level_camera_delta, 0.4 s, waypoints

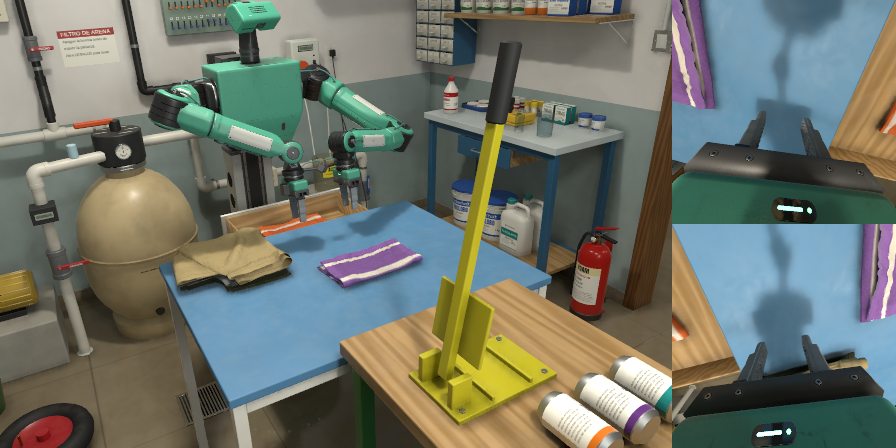R -152 671 1577, 7 99 -13, 46 -15 -88, 52. L 13 673 1665, 9 99 -13, -46 16 88, 52. Base. Camera 1586, -2 41 91, 100 5 0

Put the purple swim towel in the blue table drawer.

R582505369499499499500 L585505374500498501500 B500500500
